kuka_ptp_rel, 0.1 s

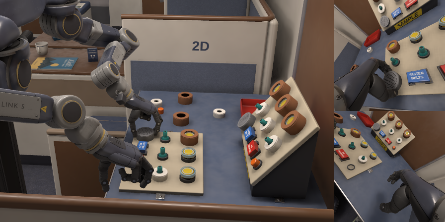R joints 94 103 -110 136 63 -33 35, 340 -251 132, 0 0 -100, 94 34 0, 68, tips 15 5 124, 24 88 126, 6 88 126, -10 40 66, -22 39 59. L joints 53 60 -124 130 10 -98 107, 336 155 33, 1 0 -100, -94 -34 0, 50, tips 16 -13 124, 24 -79 125, 6 -78 124, -10 -43 56, -22 -42 51. Torso joints 620. Base. Camera 489 -989 699, -6 89 -46, 100 7 0

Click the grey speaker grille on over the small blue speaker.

R: PTP_REL {A1 0.02, A2 0.05, A3 0.05, A4 0.04, A5 0.04, A6 -0.01, A7 0.01}
R: GRIP(67.9)
L: PTP_REL {A1 0.02, A2 0.12, A3 0.37, A4 0.24, A5 0.28, A6 -0.19, A7 -0.21}
L: GRIP(34.8)
